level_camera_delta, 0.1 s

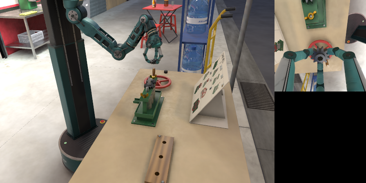R 91 502 1268, 1 100 0, -64 0 77, 43, tips 0 -30 151, 26 15 152, -25 15 152. Base. Camera 719, -1 49 87, 100 2 0

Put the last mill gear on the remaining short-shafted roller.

R499499495500501500485t500509497i483498495m517494494 B500500500
